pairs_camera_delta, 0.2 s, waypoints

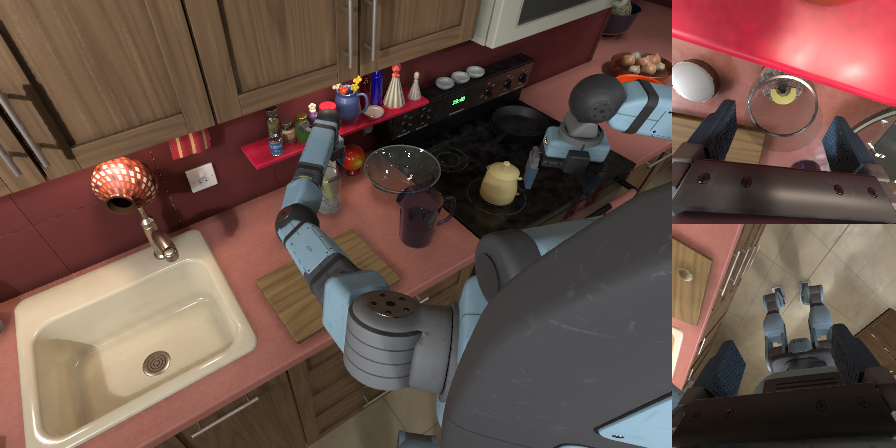R 422 -81 796, 3 69 72, 97 15 -18, 94. L -31 -191 1352, -5 61 79, 78 -47 41, 94. Camera 1036, -3 -69 -72

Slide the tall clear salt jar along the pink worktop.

R: position x=+0 y=+0 z=+0 | L: position x=+0 y=+10 z=+10 rotation rx=+0.1 ry=-0.2 rz=-0.1 grip=+1
